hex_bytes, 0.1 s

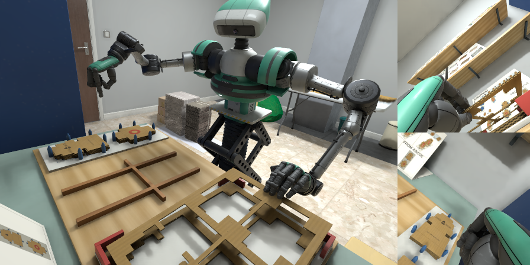R -327 215 758, -6 98 -18, -63 -18 -75, 0, tips 21 44 80, 17 48 124, 6 44 75, -10 40 67, -22 39 60. L 199 330 428, -73 21 -65, 19 98 11, 0, tips 14 -38 124, 20 -51 125, 5 -51 124, -13 -50 121, -27 -52 109. Base. Camera 1279, 3 41 91, 100 -8 0

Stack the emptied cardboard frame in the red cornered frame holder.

800800800800800800FFF80080080080080080080080080080080080080080080080582580A7397FB810FFF800800800800800800800800800800800800800800800800800800
